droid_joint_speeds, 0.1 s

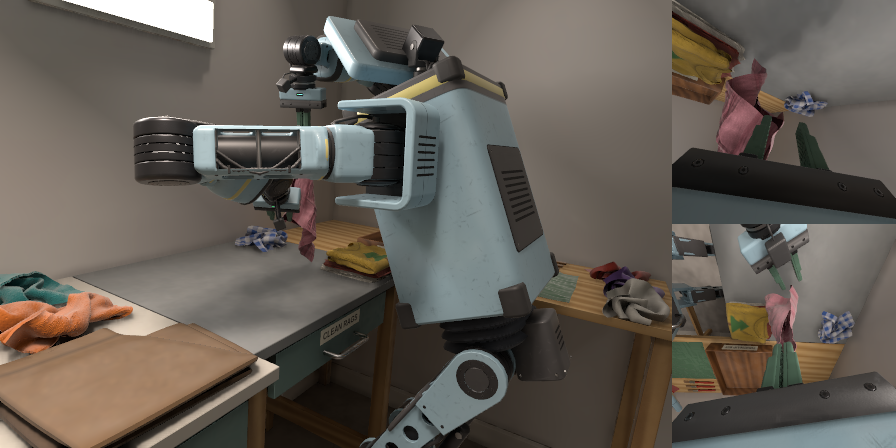R joints 151 4 -94 85 122 -102 150, 411 10 1194, 6 -19 -98, 94 34 -1, 2. L joints 110 55 -102 138 39 -37 50, 426 69 984, 46 -68 -57, 83 56 0, 35. Torso joints 435. Base. Camera -325 909 1192, 55 -81 -19, -82 -57 7

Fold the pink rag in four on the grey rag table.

[0.00, -0.01, 0.00, 0.00, 0.00, 0.00, 0.00, 0.97, 0.04, -0.26, -0.09, -0.16, -0.15, -0.01, 0.20, 0.68, -0.001, 0.000, 0.000, 0.00]
